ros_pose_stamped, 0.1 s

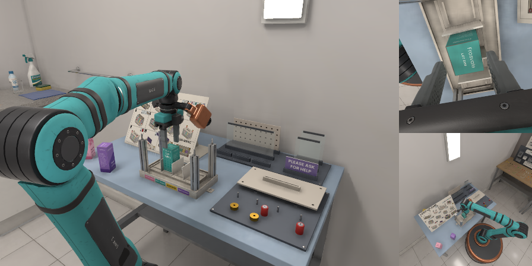R 406 47 972, 0 0 -100, 98 -19 0, 56. Base. Camera -402 -427 1377, 85 37 -37, 40 -92 -1
pose: {position: {x: 0.4063, y: 0.0471, z: 0.9717}, orientation: {x: 0.771, y: 0.637, z: 0.001, w: 0.000}}
gripper: {position: 0.0556}
base: {forward: 0.0000, left: 0.0000, turn_left: 0.000}

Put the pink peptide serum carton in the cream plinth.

pose: {position: {x: 0.4071, y: 0.0685, z: 1.0059}, orientation: {x: 0.736, y: 0.676, z: 0.001, w: 0.000}}
base: {forward: 0.0001, left: 0.0001, turn_left: 0.000}
